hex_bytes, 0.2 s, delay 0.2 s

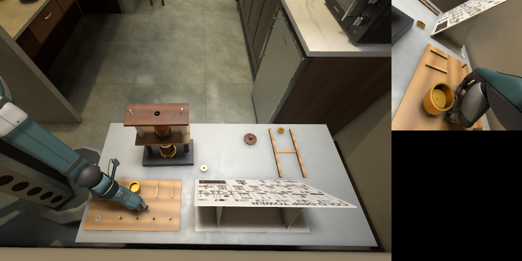R -228 774 149, 3 100 -2, 87 -3 -49, 8, tips 18 30 107, 18 61 108, 7 44 66. Base. Camera 787, 0 85 53, 100 1 0

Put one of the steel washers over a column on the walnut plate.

84F82B5D27FD8037E3FFF800800800800800800800800800800800800
